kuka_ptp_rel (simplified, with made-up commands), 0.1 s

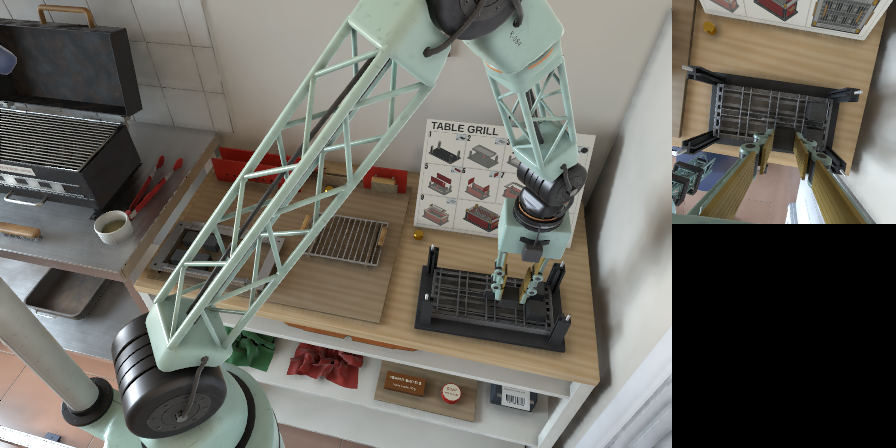R joints 39 39 114 0 28 -51, 570 -444 124, 0 0 -100, 20 -98 0, 39. Torso joints 153. Base. Camera -176 -402 1054, 61 32 -72, 41 -91 -5

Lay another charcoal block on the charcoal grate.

PTP_REL {A1 0.00, A2 0.75, A3 0.10, A4 0.00, A5 -0.84, A6 0.01}
GRIP(29.2)
